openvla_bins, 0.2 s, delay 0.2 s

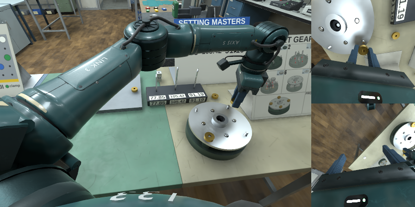R 430 29 128, 0 73 69, -86 -35 37, 110. L 273 -10 506, 0 73 68, 30 -65 70, 28. Base. Head 30 43. Camera 443, 0 -73 -69

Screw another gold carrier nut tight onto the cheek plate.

128 128 128 128 128 128 255 124 129 130 128 128 128 39 128 128 128 128 128
